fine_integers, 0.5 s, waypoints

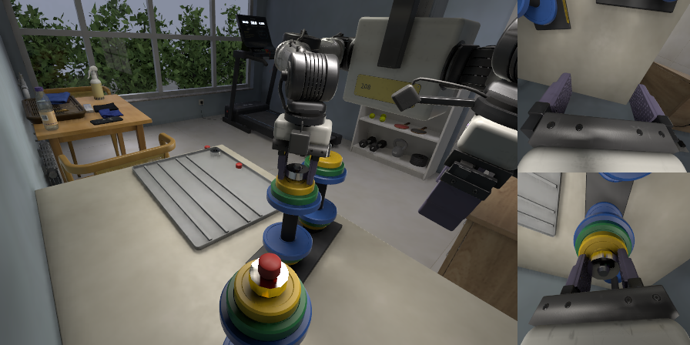R 627 118 244, 1 0 -100, -56 83 0, 43. L 607 348 309, 2 -17 -98, -99 -14 0, 94. Base. Camera 977 397 479, -59 -65 -48, -76 65 6
62695,11763,24362,-9272,29961,-1,4342,60688,34814,30852,22824,-19763,1951,9400,0,0,0

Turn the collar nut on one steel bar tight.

62533,11740,24353,6862,30655,20,3349,60623,34797,30799,22823,-19758,1937,9400,12,-1,-1
